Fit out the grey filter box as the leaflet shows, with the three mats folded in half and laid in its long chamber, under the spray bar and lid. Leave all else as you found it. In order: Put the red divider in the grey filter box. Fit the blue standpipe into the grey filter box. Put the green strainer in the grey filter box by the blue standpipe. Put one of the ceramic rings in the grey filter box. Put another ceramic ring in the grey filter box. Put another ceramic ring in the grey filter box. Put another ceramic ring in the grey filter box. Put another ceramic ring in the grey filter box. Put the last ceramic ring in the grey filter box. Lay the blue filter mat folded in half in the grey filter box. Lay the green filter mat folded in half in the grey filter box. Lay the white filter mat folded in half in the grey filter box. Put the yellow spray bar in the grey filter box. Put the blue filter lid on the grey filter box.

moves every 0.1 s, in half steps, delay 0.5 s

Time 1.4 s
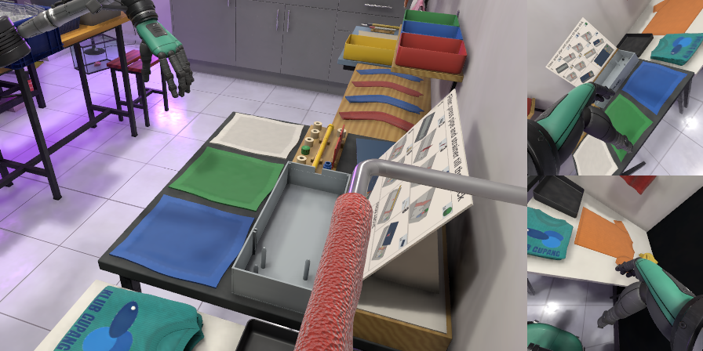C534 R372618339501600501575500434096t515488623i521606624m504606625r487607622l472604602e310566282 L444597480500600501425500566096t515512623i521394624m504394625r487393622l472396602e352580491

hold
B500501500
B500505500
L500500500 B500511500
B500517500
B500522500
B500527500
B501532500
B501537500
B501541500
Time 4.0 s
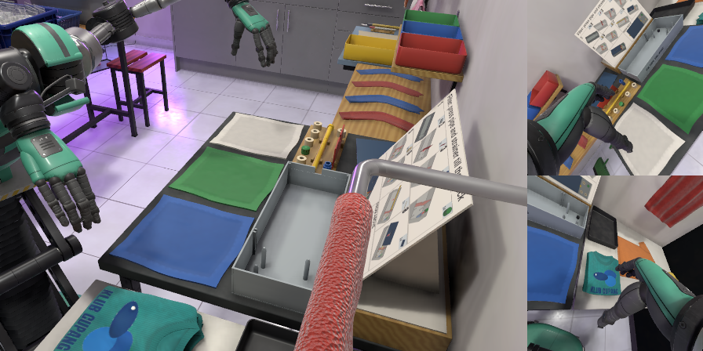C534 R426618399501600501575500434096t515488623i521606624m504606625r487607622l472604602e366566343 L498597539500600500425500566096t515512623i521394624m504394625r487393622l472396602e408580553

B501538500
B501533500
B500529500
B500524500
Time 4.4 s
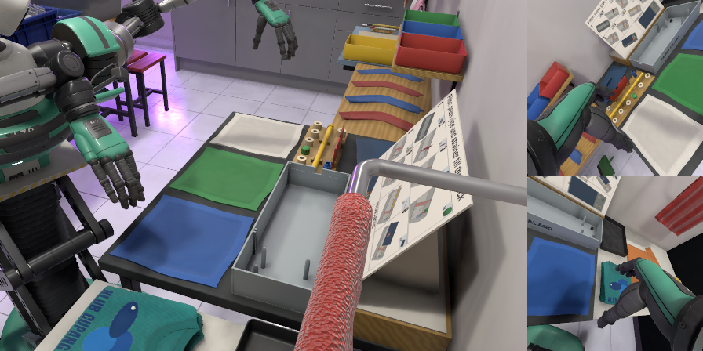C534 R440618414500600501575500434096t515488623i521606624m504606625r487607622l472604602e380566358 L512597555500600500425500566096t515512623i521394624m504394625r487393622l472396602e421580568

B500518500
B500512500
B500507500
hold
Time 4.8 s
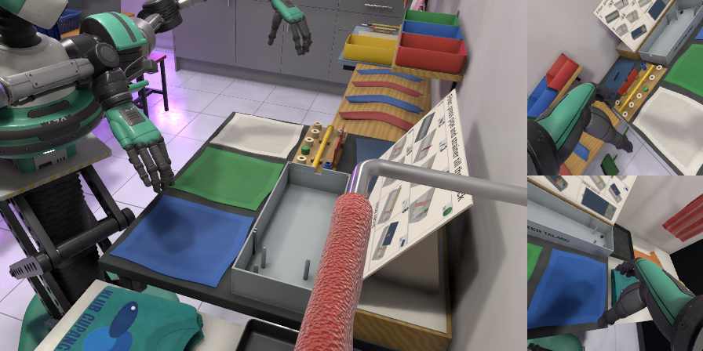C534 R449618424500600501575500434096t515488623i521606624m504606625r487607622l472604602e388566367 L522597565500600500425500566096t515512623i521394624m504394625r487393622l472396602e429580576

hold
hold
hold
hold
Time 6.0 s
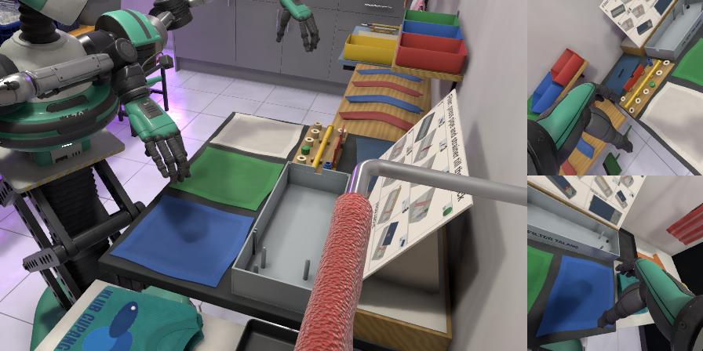C534 R455618430501600501575500434096t515488623i521606624m504606625r487607622l472604602e393566373 L527597571500600501425500566096t515512623i521394624m504394625r487395622l472396602e435580583

Lr500500498l500500492
R498500498 L500500498t500498501i500506501m500503500r500500496l500500495
R495500489 L505506488500498500500t500492501i500511501m500508500
R492498475500498500500 L512512477500496500500t500489501i500514500m500512500
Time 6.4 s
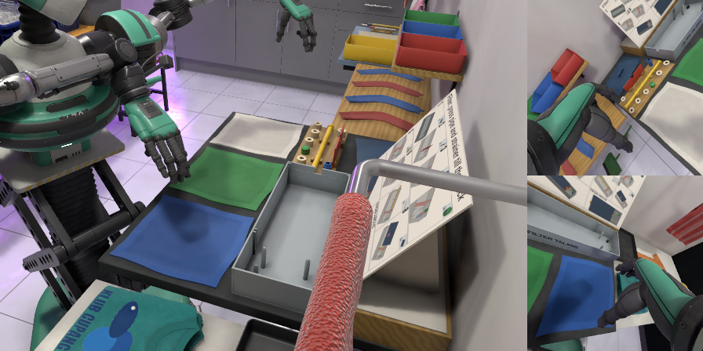C534 R455618430501600501575500434096t515488623i521606624m504606625r487607622l472604602e393566373 L527597571500600501425500566096t515512623i523395624m506394625r489459582l479458588e435580583

R488498461 L522520460500492500500t500487501i501512500m500512500
R483498448500496500500 L527526448500488500500t500488500i501512500m500512500
R482500442 L530530443500488500500t500488500i500513500m501512500
R482498440500496500500 L530530445500488500500t500488500i500512500m501512500
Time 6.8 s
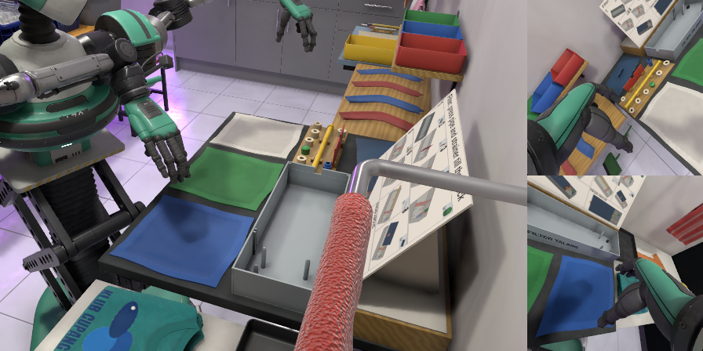C534 R455618430501600501575500434096t515488623i521606624m504606625r487607622l472604602e393566373 L527597571500600501425500566096t515512623i523396625m506395625r490460568l479462562e435580583

R482498442 L532530445500488498500t500489500i500512500m500512500
R482498442500496502500 L532530445500488498500t500490500i500505500m500512500
R481500444500496502500 L532530445500488500500t500490500i500505500m500505500
R482498442500496500500 L532530445498488500500t500497500m500505500
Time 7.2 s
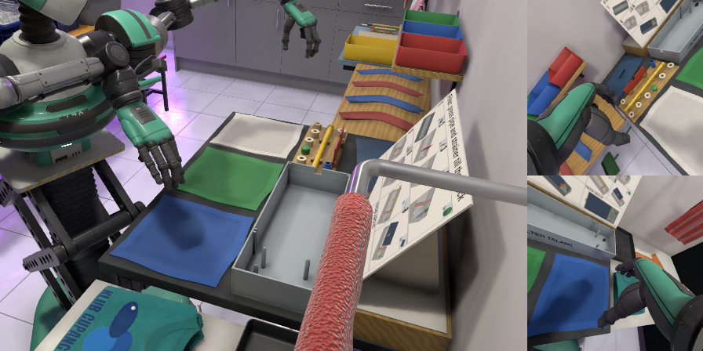C534 R452618423501600501576500435096t515488623i521606624m504606625r487607622l472604602e386567368 L531601564500600501422499562070t515497625i524414625m506410625r490460566l478461559e436580582

R482498442 L532532445498488500500t500497500i500502500
R482498442500496500500 L530530445500488498500t500496499i500502499m500503499
R482498442 L530530445500488498500t501485497i499507499m500507498r500499498l501499498
R482498442500496502500 L532530445500488498500t500497500i500501500m500502500r500499500l501500500
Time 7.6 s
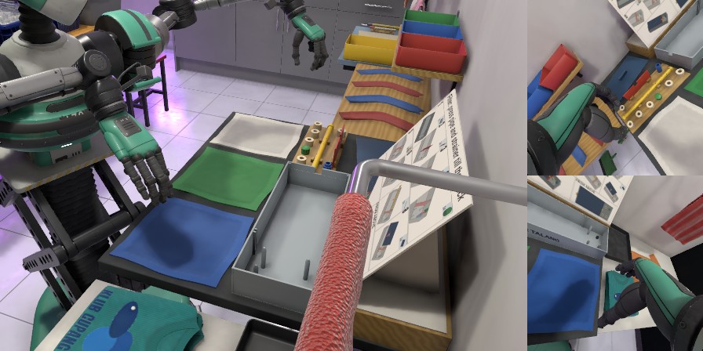C534 R449617411501600501577500437096t515488623i521606624m504606625r487607622l472604602e374569361 L538607553500600501417500556041t515483625i524428625m506425625r490460566l478461559e439579582

R482498442 L532530445500488500500t500503501i500497501m500498501r500500501
R481500444500496500500 L532530445500488500500t499507501l500500501
R481500444 L529532447500488500500i500498500
R482498442498496500500 L527536450500490500500
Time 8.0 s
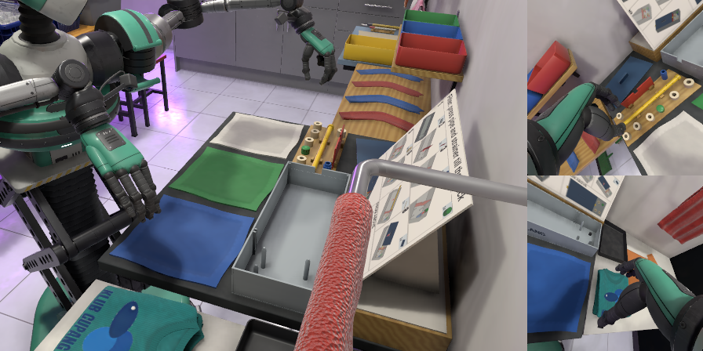C534 R445617399501600501579500439096t515488623i521606624m504606625r487607622l472604602e361572357 L544614541500600500412500548031t515477624i524431625m506430625r490460566l478461559e445578580

R482498442 L526542456500492498500
R482498442500496500500 L524548460500492498500
R481498444 L521554466500494500500
R481498444500496500500 L519556468500496500500
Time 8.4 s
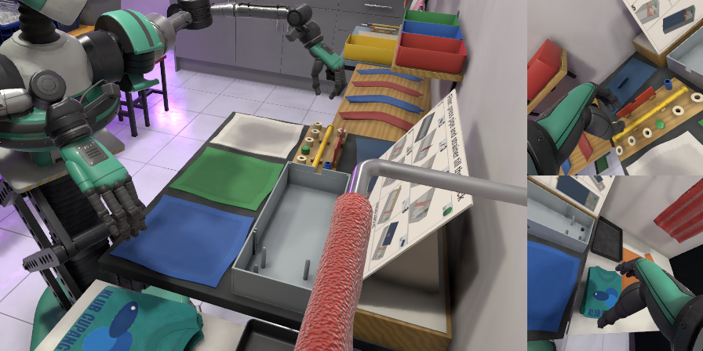C534 R440617386500600501581500441096t515488623i521606624m504606625r487607622l472604602e346576356 L551621529500600500408500540029t515475624i524431626m506431625r490460566l479461559e456578576

R484500454 L516548476
R489500467 L512536483500498498500
R494498483 L507518493
R497498494
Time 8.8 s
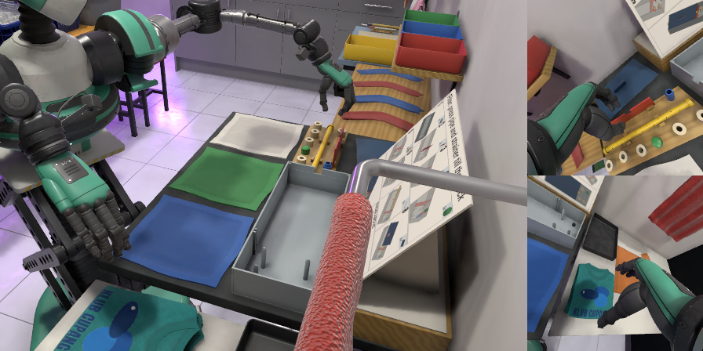C534 R437617376500600500582500443096t515488623i521606624m504606625r487607622l472604602e339578356 L556629521500600500406500535030t515476624i524431625m506430625r490460566l479461559e461580573

hold
hold
hold
L500508500
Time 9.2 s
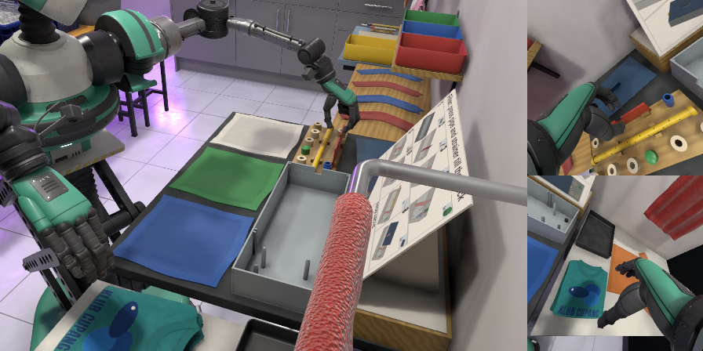C534 R434617366500600500583500444096t515488623i521606624m504606625r487607622l472604602e332580357 L560638515500600500405500533030t515476624i524431625m506430625r490460566l479461559e466582570

L500518500
L500532500
L500540500
L500538500
L500528500
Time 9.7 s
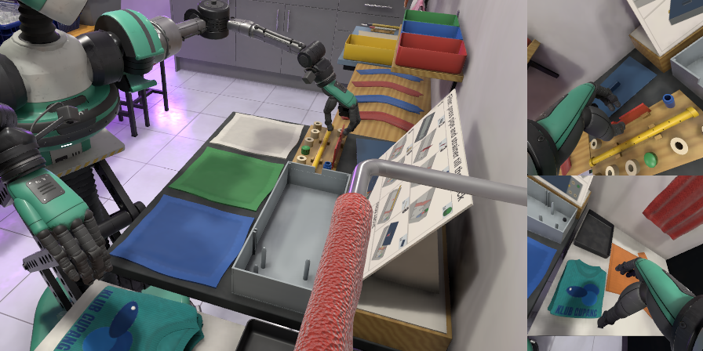C534 R433617365500600500583500444096t515488623i521606624m504606625r487607622l472604602e331580357 L560639515500600500405500532030t515476624i524431625m506430625r490460566l479461559e467582569

L500514500
hold
hold
Lt500497500i500502500m500503500
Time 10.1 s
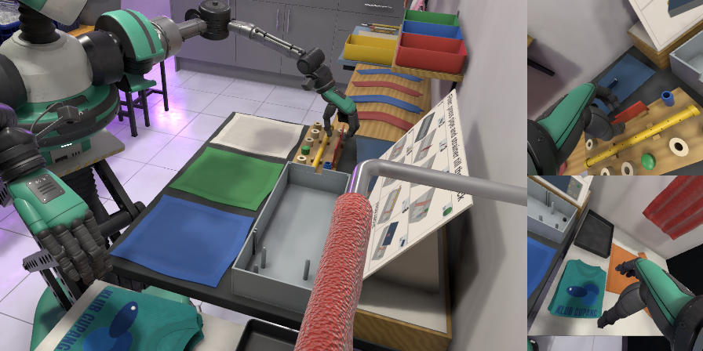C534 R433617365500600500583500444096t515488623i521606624m504606625r487607622l472604602e331580357 L560645515500600500405500532030t515476624i524431625m506430625r490460566l479461559e467582569

Lt500495500i500504500m500505500
Li500504500m500505500
Lt500496500i500504500m500505500
Lt500497500i500504500m500505500
Lt500497500i500504500m500505500
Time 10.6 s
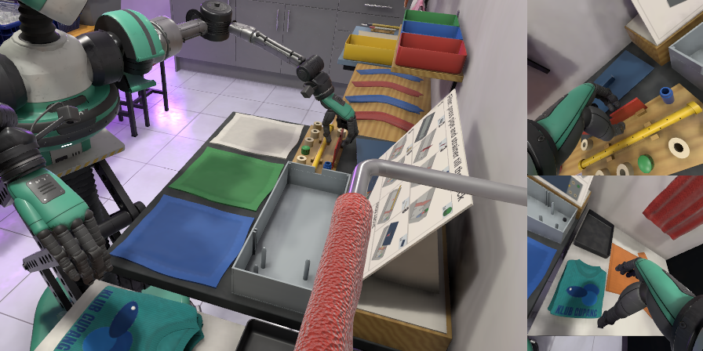C534 R433617365500600500583500444096t515488623i521606624m504606625r487607622l472604602e331580357 L560649515501600500405500532030t515476624i524431625m506430625r490460566l479461559e468583569

Lt500497500i500504500m500505500
Lt500496500i500504500m500505500
Lt500496500i500505500m500506500
Lt500496500i500505500m500503500
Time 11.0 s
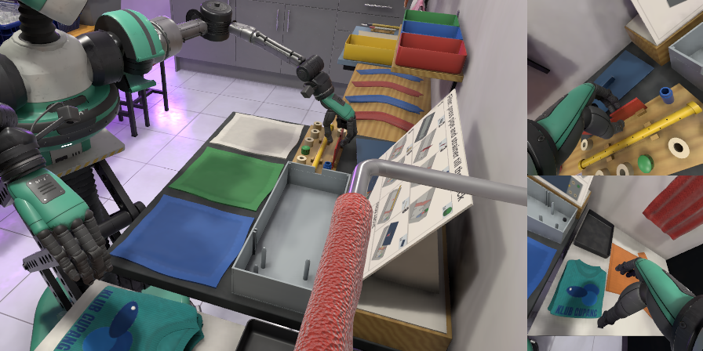C534 R433617365500600500583500444096t515488623i521606624m504606625r487607622l472604602e331580357 L560649515501600500405500532019t515470624i524436625m506437625r490460566l479461559e468583569

Lt500496500i500505500m500500499
Lt500496500i500502500
Lt500496500i500500499
Lt500496500i500500499
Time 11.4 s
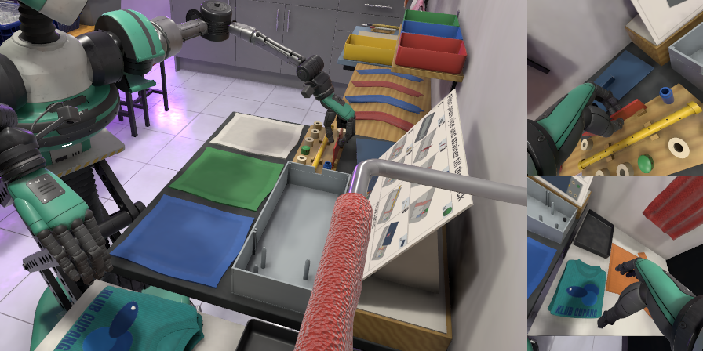C534 R433617365500600500583500444096t515488623i521606624m504606625r487607622l472604602e331580357 L560649515501600500405500532011t515467624i524440625m506442626r490460566l479461559e468583569

Lt500496500
Lt501489496i498507498m499506498r500500499l500500499
Lt502478489i497514495m499512494r500500497l500500497
Lt504469482i496519492m499517491l501500497
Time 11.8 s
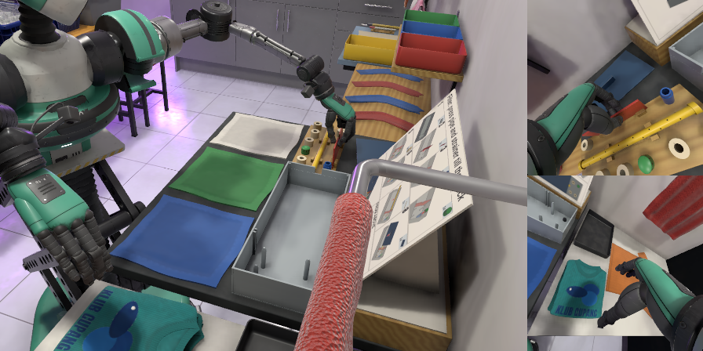C534 R434617365500600500583500444096t515488623i521606624m504606625r487607622l472604602e331580357 L560649515501600500405500532003t515462624i524444626m507443625r490460566l479461559e468583569

Lt504470483r500500497
Lt504469484r500500497l501499498
Lt504468483l501499498
Li494515493r500500497l500500498
L498496500l500500498
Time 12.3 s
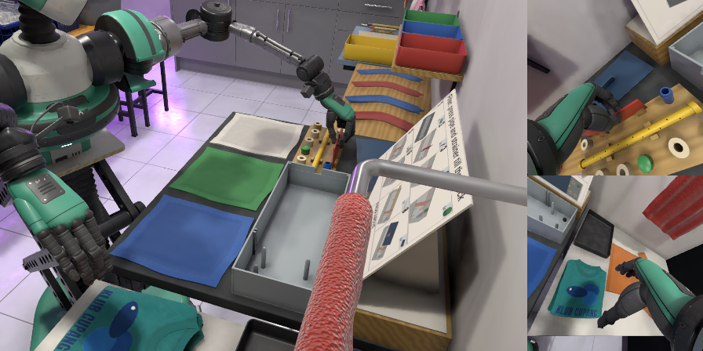C534 R433617365500600500583500444096t515488623i521606624m504606625r487607622l472604602e331580357 L560649515500600500405500532000t515458624i524444625m506444625r490460565l478461558e468583569

Li496516493r500499497l500500498
L498498502
Lr500499498l500499498
hold
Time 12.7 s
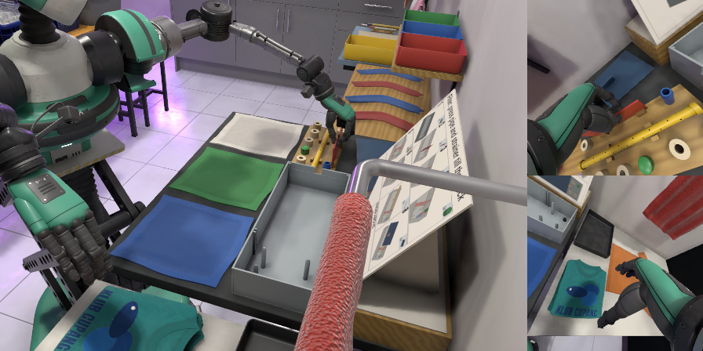C534 R433617365500600500583500444096t515488623i521606624m504606625r487607622l472604602e331580357 L560649515501600500405500532000t515459624i526446625m501446624r490460561l479460555e468583569

L500494500
L500484500t503468483i496517492m504515491r499499499l500499499
L500470500
L498458500
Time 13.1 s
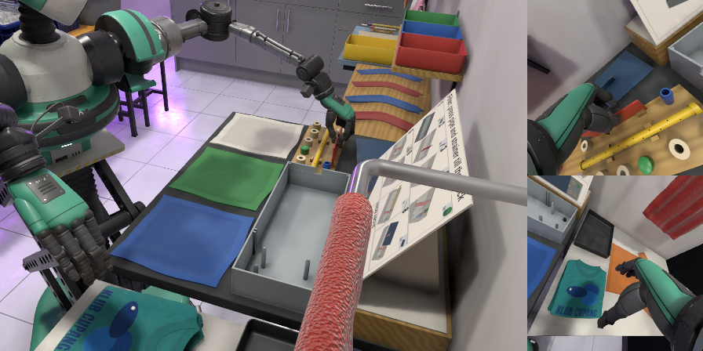C534 R433617365500600500583500444096t515488623i521606624m504606625r487607622l472604602e331580357 L560649515501600500405500532000t515459624i524446625m501446624r490459558l479460553e468583569

L496452498t500467483i490516492m500512494r500498499
L495450493500502500500
L491454487500506502500e496504504
L490454483500508502500t503467482m501516490e498506502
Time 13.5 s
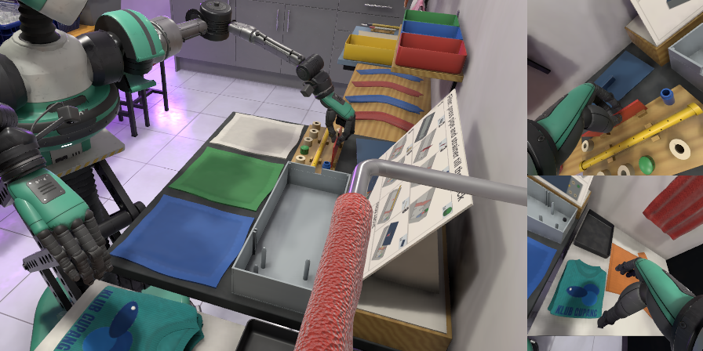C534 R434617365500600500583500444096t515488623i521606624m504606625r487607622l472604602e331580357 L560648515500600500405500532000t516459624i527447625m502446624r490459557l478459551e468582569

Re498496500 L488456481500508500500
L486456481500508500500
L488460483500508500500
L489468487i491516491m502516490
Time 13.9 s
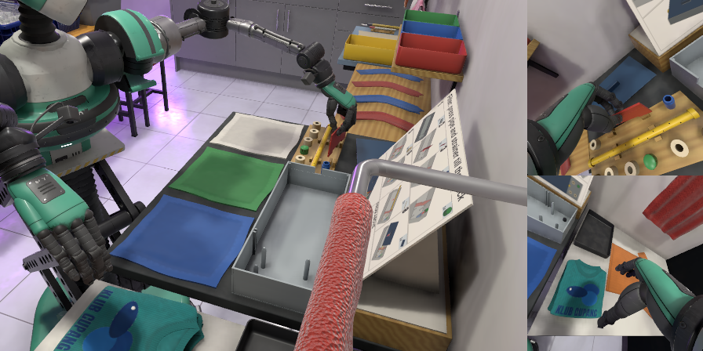C534 R433617365500600500583500444096t515488623i521606624m504606625r487607622l472604602e331580357 L559639514501600500405500532000t515460624i528449624m504445625r490457556l478458551e466581570

L493480491500504500500
Lm501516491
Lm498512494
Li494516492m499513493
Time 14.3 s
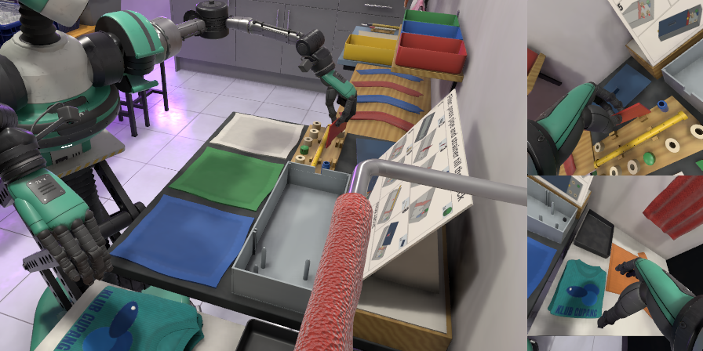C534 R433617365500600500583500444096t515488623i521606624m504606625r487607622l472604602e331580357 L556629510500600500408500538000t515460624i528449624m503445625r490457556l478458551e466582570

L500498500m500515492
L495498491500502500500
L486496477500508500500t508469483i498515493m497513493
L476496453500518500500
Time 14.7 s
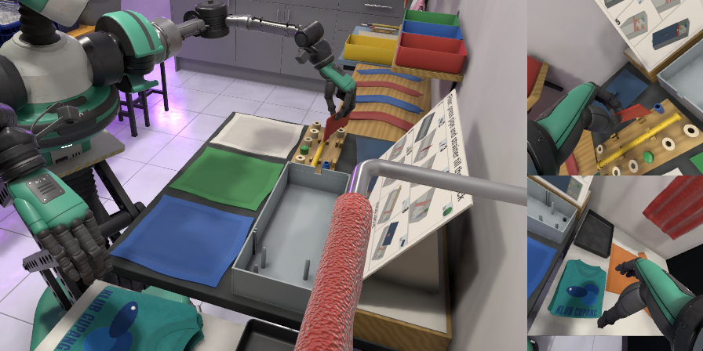C534 R433617365500600500583500444096t515488623i521606624m504606625r487607622l472604602e331580357 L555625509500600500409500540000t514459624i526449624m507445625r490457556l478458551e466582570

L466494434500528500500i496515492m497515492
L460492422500532500500t509469483i492515491m496517491
L458492417500534500500
L458492417500534500500t512470484i497515493m501520488
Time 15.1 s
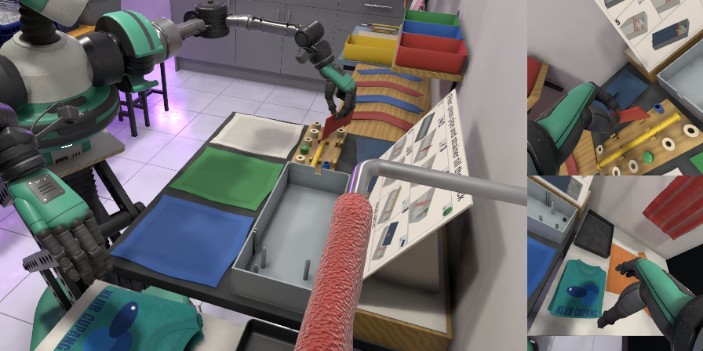C534 R433617365500600500583500444096t515488623i521606624m504606625r487607622l472604602e331580357 L555625508500600500409500541000t511458623i521448624m508444625r490457556l478458551e466582570

L458492417500534500500m504520488
L456492417500534500500m503519489
L458492419500534500500m499515492
L458494419498534502500
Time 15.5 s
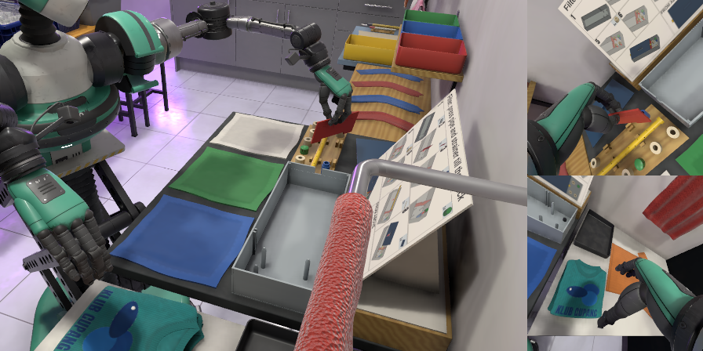C534 R433617365500600500583500444096t515488623i521606624m504606625r487607622l472604602e331580357 L549624496500600500417500556000t510457623i523448624m504443626r490457556l478458551e468583568

L460494418498534502500
L462498416500534500500m503516490e538512458
L462502414500534500500
L464504414500534500500t507469483m502515491
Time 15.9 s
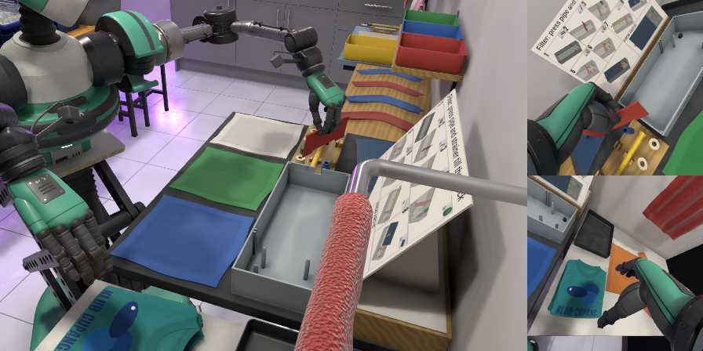C534 R433617365500600500583500444096t515488623i521606624m504606625r487607622l472604602e331580357 L539623477501600501435500576000t513458623i520446625m506446624r490457556l478458551e475586562

L466510414500534500500m500512493
L466508414498534500500t505469483m499511494
R500498500500498500500 L466508414498532500500
L466506414500532500500t503469484i499518491m497510495
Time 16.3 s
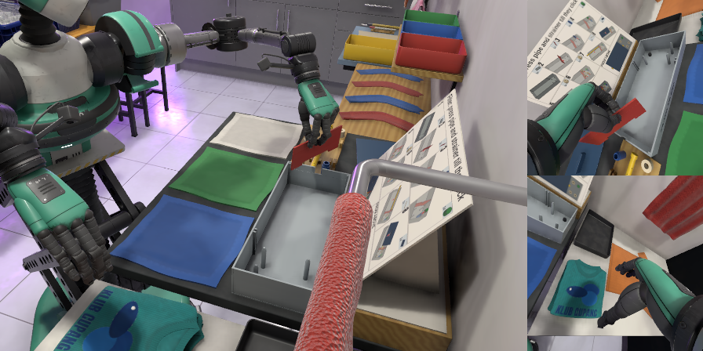C534 R434617365500600500583500444096t515488623i521606624m504606625r487607622l472604602e331579357 L531622460500600501455500589000t515459623i520445625m504447624r490457556l478458551e483589553

L466506414500534500500m498511494
R500500500 L466506412498534500500
L466508412498534500500e518508419
L469508423500530498500
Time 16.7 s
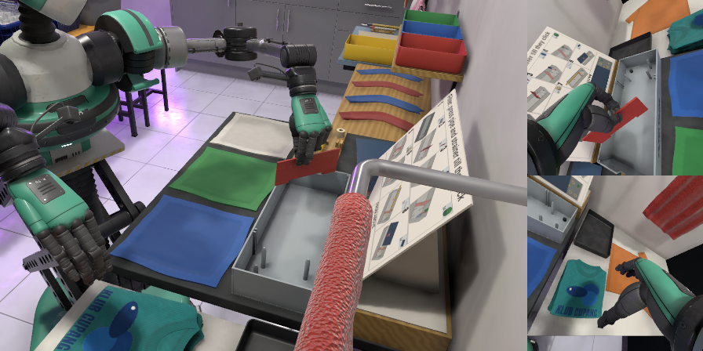C534 R433617365500600500583500444096t515488623i521606624m504606625r487607622l472604602e331579357 L525624445500600500475500597000t517458623i521445625m509446624r490457556l478458551e489592544

L476504439500524498500
L484504462500514500500
L493500485498506500500t503470484m498512493
hold
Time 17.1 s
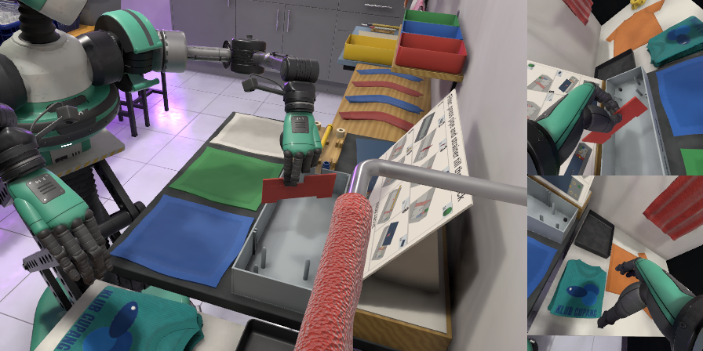C534 R433617365500600500583500445096t515488623i521606624m504606625r487607622l472604602e331579357 L518625427500600500499500600000t516458623i520445625m507446624r490457556l478458551e494596528

hold
hold
hold
Lt502471485m499513493
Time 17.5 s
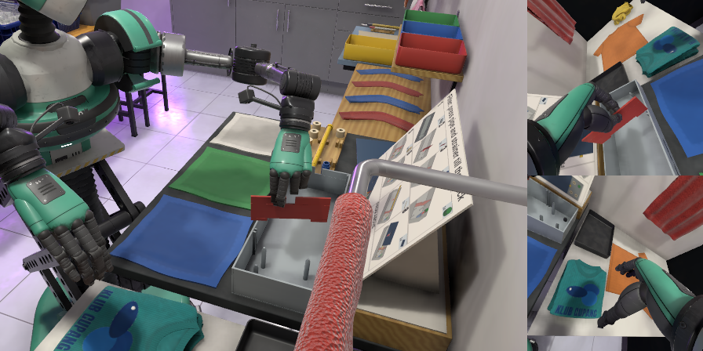C534 R434617365500600500583500445096t515488623i521606624m504606625r487607622l472604602e331579357 L513627414500600501516499599000t516458623i520445625m507446624r490457556l478458551e496596515

hold
hold
L500500500
hold
L500500500
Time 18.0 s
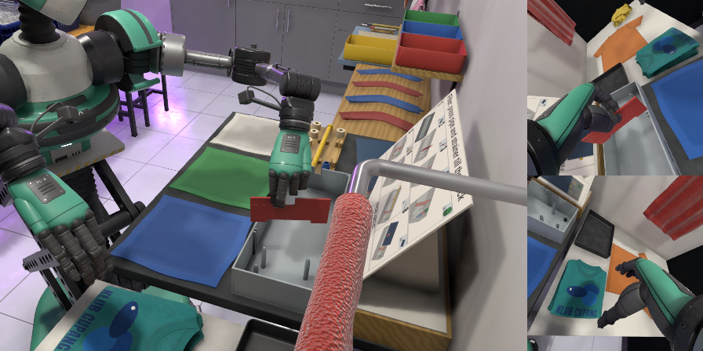C534 R434617365500600500583500445096t515488623i521606624m504606625r487607622l472604602e331579357 L513627414500600500517500599000t515458623i519444625m506446624r490457556l478458551e496597515

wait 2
L502500500500504500500t500475488i501516493m498510494
L502502498498508502500t499478490i501514494m499509495
L502504496496514502500t499481492i500513495m499508496
L502506496494518503500t499482493i498511496
L504504496494518503500t499483493i499509496m499509496
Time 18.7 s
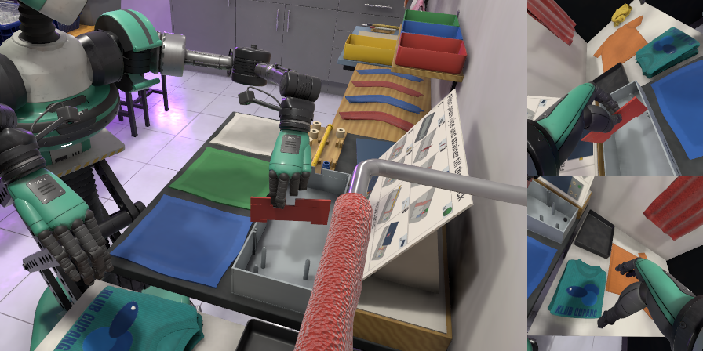C534 R434617365500600500583500445096t515488623i521606624m504606625r487607622l472604602e331579357 L513627414500600500517500599000t515458623i519445625m507446624r490457556l478458551e496597515

L504504496494518503500t500484493i499508497
L504506496494520501500
L504508496494520501500t500485494i498507497m499508496
L503504494494516501500
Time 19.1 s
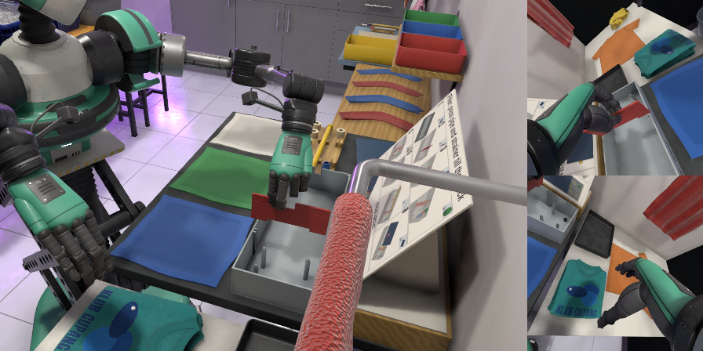C534 R434617365500600500583500445096t515488623i521606624m504606625r487607622l472604602e331579357 L514627413499600499522502598000t514459624i523446625m507444625r490457556l478458551e496597514

L502502496496510502500t501485494
L500500500498506502500
L500500500
hold
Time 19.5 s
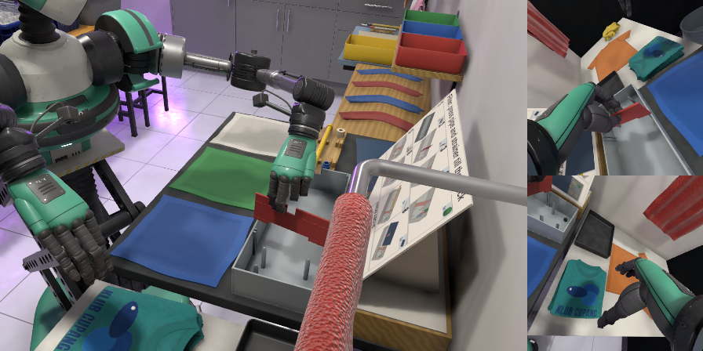C534 R434617365500600500583500445096t515488623i521606624m504606625r487607622l472604602e331579357 L514629412497600494535506594000t513459624i524446625m506444625r490457556l478458551e496599511

hold
hold
hold
hold
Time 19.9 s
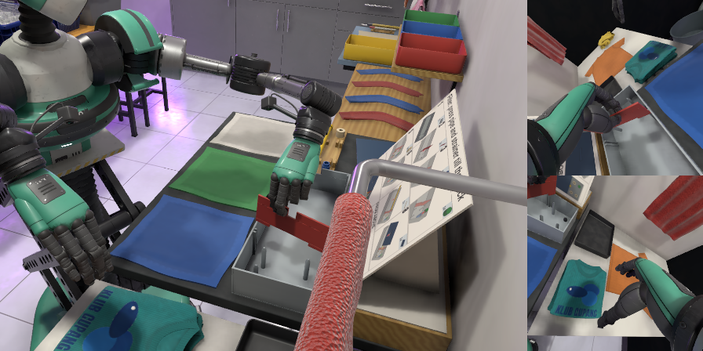C534 R434617365500600500583500445096t515488623i521606624m504606625r487607622l472604602e331579357 L515630411495600492543510590000t513459624i523446625m506444625r490457556l478458551e496600509

hold
Lt502486495
hold
hold
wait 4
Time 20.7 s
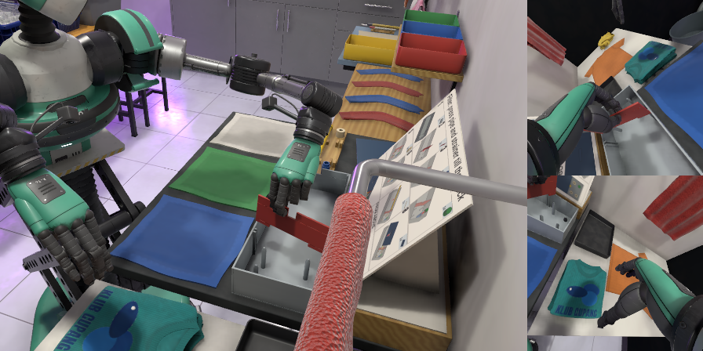C534 R434617365500600500583500445096t515488623i521606624m504606625r487607622l472604602e331579357 L515630411495600492543510590000t513459624i523446625m506444625r490457556l478458551e496600509

hold
hold
hold
hold
Lt502485495
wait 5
L500500502500496498500
L500500502500492498500
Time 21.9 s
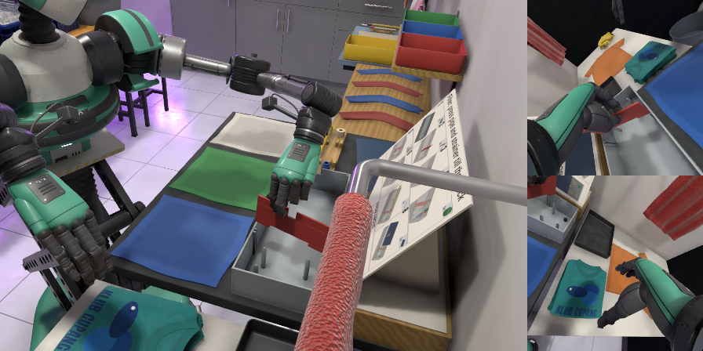C534 R434617365500600500583500445096t515488623i521606624m504606625r487607622l472604602e331579357 L515630411495600492543510590000t514459624i523446625m506444625r490457556l478458551e496600509

L498502502500488498500
L496502500500486498500
L498502500500484496500
L500502500500484496500t503485494m500509495
L500502502500484496500
L500502502500486496500e500492516
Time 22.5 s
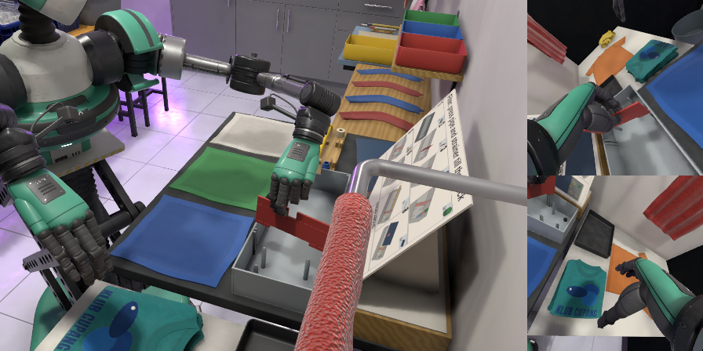C534 R434617365500600500583500445096t515488623i521606624m504606625r487607622l472604602e331579357 L515630412496600492540509591000t514459624i523446625m506444625r490457556l478458551e496600510

L498500500500488498500
L500500500500490498500
hold
hold
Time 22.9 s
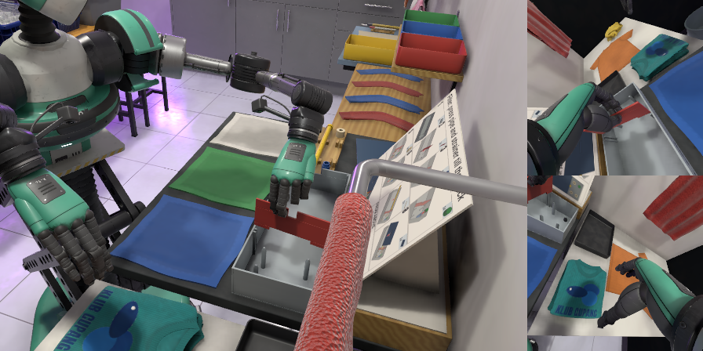C534 R434617365500600500583500445096t515488623i521606624m504606625r487607622l472604602e331579357 L515630411499600492531508595000t514459624i523446625m506444625r490457556l478458551e496600513

hold
hold
hold
L498500500
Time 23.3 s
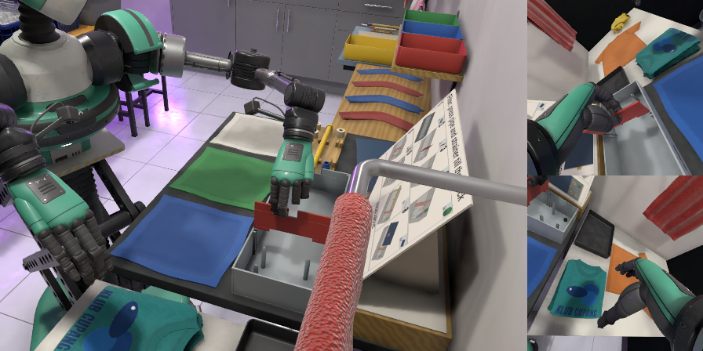C534 R434617365500600500583500445096t515488623i521606624m504606625r487607622l472604602e331579357 L515631412502600492522507597000t515459624i523446625m507445625r490457556l478458551e496599516

L498500500502502500500
L498502500504504500500
L500500500504506500500
L500500500
hold
L500500500
L500504500
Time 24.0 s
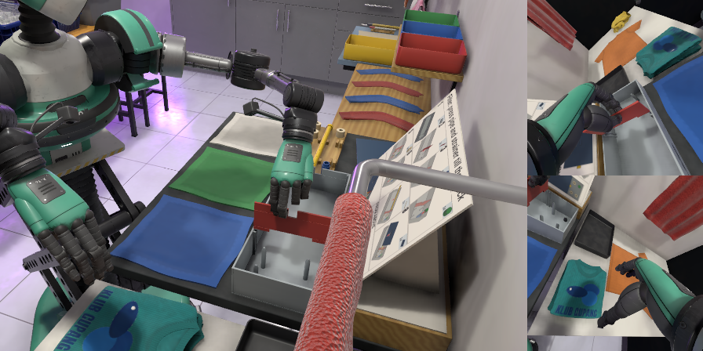C534 R434617365500600500583500445096t515488623i521606624m504606625r487607622l472604602e331579357 L515631412501600493523506597000t515459624i523446625m507445625r490457556l478458551e496599515

L500506500
L500506500
L500506500
L498508500
L498508502
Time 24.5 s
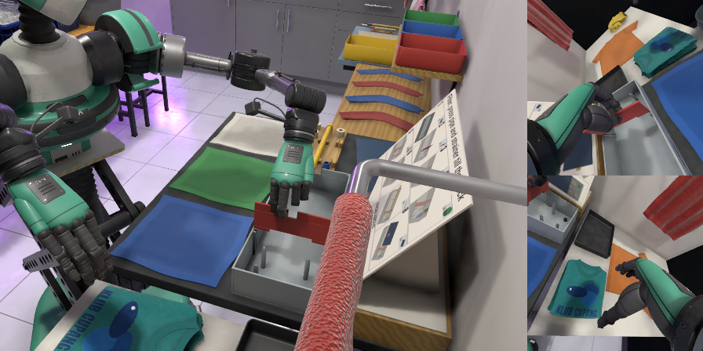C534 R434617365500600500583500445096t515488623i521606624m504606625r487607622l472604602e331579357 L515632412501600494524505597000t515459624i523446625m507445625r490457556l478458551e496599514

L500498500
hold
hold
hold
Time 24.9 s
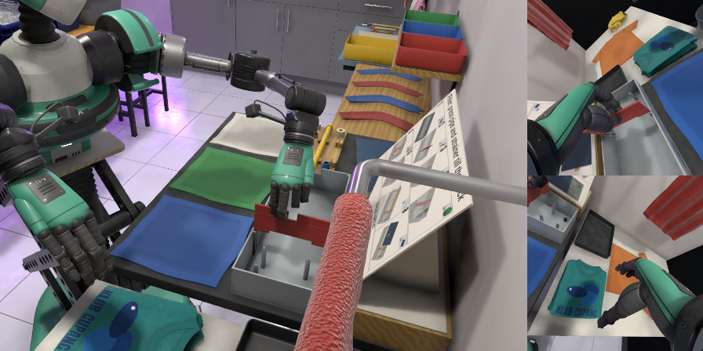C534 R434617365500600500583500445096t515488623i521606624m504606625r487607622l472604602e331579357 L515633411501600494524505597000t515459624i523446625m507445625r490457556l478458551e496600514

hold
hold
L500500502500502500500
L500500504500504498500
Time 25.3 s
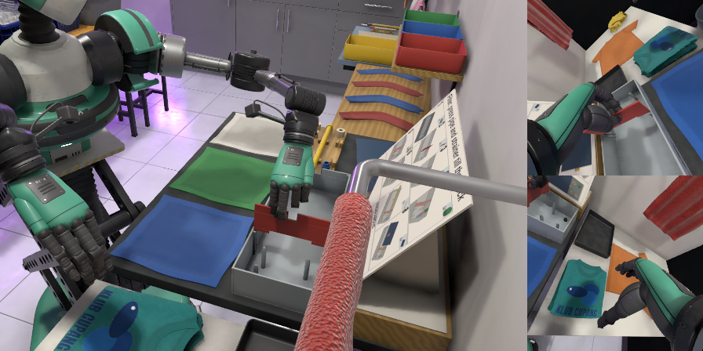C534 R434617365500600500583500445096t515488623i521606624m504606625r487607622l472604602e331579357 L515633411501600494524505597000t515459624i523446625m507445625r490457556l478458551e496600514

L500498504500506498500
hold
L500500500
L500504500
L500506500
